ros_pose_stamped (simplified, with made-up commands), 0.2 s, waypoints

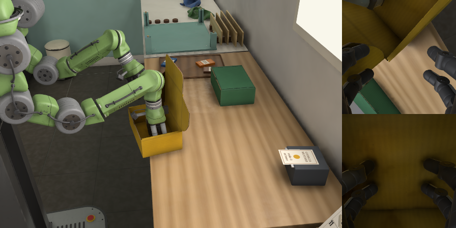R 497 -89 878, 3 1 -100, -9 100 1, 61, tips 19 -38 147, 18 39 146, -18 39 146, -18 -39 146. L 491 81 988, 43 -28 -86, -56 66 -50, 73, tips 18 43 146, 18 -46 146, -18 -43 146, -18 43 146. Base. Camera 349 -1193 1711, 15 82 -55, 98 -21 -3
right_pose: {position: {x: 0.4967, y: -0.0889, z: 0.8778}, orientation: {x: -0.047, y: 0.999, z: 0.005, w: 0.016}}
right_gripper: {position: 0.0609}
right_thumb: {thumb_x: 0.0185, thumb_y: -0.0379, thumb_z: 0.1465}
right_index: {index_x: 0.0184, index_y: 0.0390, index_z: 0.1464}
right_middle: {middle_x: -0.0184, middle_y: 0.0385, middle_z: 0.1461}
right_ring: {ring_x: -0.0184, ring_y: -0.0386, ring_z: 0.1465}
left_pose: {position: {x: 0.4906, y: 0.0806, z: 0.9884}, orientation: {x: -0.352, y: 0.897, z: -0.215, w: 0.157}}
left_gripper: {position: 0.0730}
left_thumb: {thumb_x: 0.0183, thumb_y: 0.0435, thumb_z: 0.1465}
left_index: {index_x: 0.0184, index_y: -0.0455, index_z: 0.1464}
left_middle: {middle_x: -0.0184, middle_y: -0.0434, middle_z: 0.1465}
left_ring: {ring_x: -0.0184, ring_y: 0.0433, ring_z: 0.1465}
base: {forward: 0.0000, left: 0.0000, turn_left: 0.000}

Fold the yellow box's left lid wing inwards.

right_pose: {position: {x: 0.4941, y: -0.0895, z: 0.8656}, orientation: {x: -0.045, y: 0.999, z: 0.000, w: 0.016}}
right_gripper: {position: 0.0765}
right_thumb: {thumb_x: 0.0185, thumb_y: -0.0417, thumb_z: 0.1466}
right_index: {index_x: 0.0184, index_y: 0.0504, index_z: 0.1484}
right_middle: {middle_x: -0.0184, middle_y: 0.0389, middle_z: 0.1462}
right_ring: {ring_x: -0.0184, ring_y: -0.0387, ring_z: 0.1470}
left_pose: {position: {x: 0.4924, y: 0.1077, z: 0.9907}, orientation: {x: -0.269, y: 0.935, z: -0.195, w: 0.125}}
left_gripper: {position: 0.0737}
left_thumb: {thumb_x: 0.0183, thumb_y: 0.0436, thumb_z: 0.1465}
left_index: {index_x: 0.0184, index_y: -0.0455, index_z: 0.1474}
left_middle: {middle_x: -0.0184, middle_y: -0.0443, middle_z: 0.1470}
left_ring: {ring_x: -0.0184, ring_y: 0.0436, ring_z: 0.1465}
